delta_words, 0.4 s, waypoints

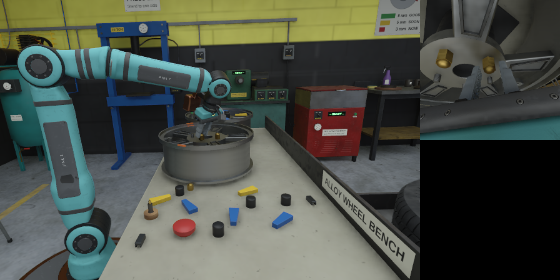R -43 262 989, -32 90 31, -70 0 -72, 32. Base. Camera 435, -1 28 96, 100 3 0

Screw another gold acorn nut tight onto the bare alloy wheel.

R left 3 up 14 away 1 tipnear 7 ccw 32 tipright 14
